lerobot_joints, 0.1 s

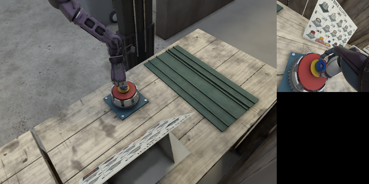R joints 51 93 -99 122 12 -48 105, 326 -413 124, -1 1 -100, 85 -53 -1, 15, tips 3 19 105, 22 56 106, 5 38 59, -9 34 52, -18 33 47. Torso joints 863. Base. Camera 842 -694 792, -51 36 -78, 63 78 -5
{"j1.pos": 50.6, "j2.pos": 93.2, "j3.pos": -98.9, "j4.pos": 122.1, "j5.pos": 11.8, "j6.pos": -48.1, "j7.pos": 105.1, "grip.pos": 19, "thumb_x.pos": 2.7, "thumb_y.pos": 19.4, "thumb_z.pos": 104.7, "index_x.pos": 22.1, "index_y.pos": 56.3, "index_z.pos": 105.8, "middle_x.pos": 5.0, "middle_y.pos": 37.7, "middle_z.pos": 58.5, "ring_x.pos": -8.5, "ring_y.pos": 34.4, "ring_z.pos": 52.0, "little_x.pos": -18.2, "little_y.pos": 33.5, "little_z.pos": 46.8, "t1.pos": 862.8, "forward.pos": 0.0, "left.pos": 0.0, "turn_left.pos": 0.0}

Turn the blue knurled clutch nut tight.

{"j1.pos": 50.6, "j2.pos": 93.2, "j3.pos": -98.8, "j4.pos": 122.2, "j5.pos": 12.0, "j6.pos": -48.3, "j7.pos": 105.0, "grip.pos": 4, "thumb_x.pos": 14.5, "thumb_y.pos": 32.0, "thumb_z.pos": 101.7, "index_x.pos": 14.6, "index_y.pos": 44.8, "index_z.pos": 101.8, "middle_x.pos": 4.9, "middle_y.pos": 37.7, "middle_z.pos": 58.2, "ring_x.pos": -8.6, "ring_y.pos": 34.5, "ring_z.pos": 52.2, "little_x.pos": -17.5, "little_y.pos": 33.5, "little_z.pos": 45.9, "t1.pos": 862.8, "forward.pos": 0.1, "left.pos": 0.1, "turn_left.pos": 0.0}
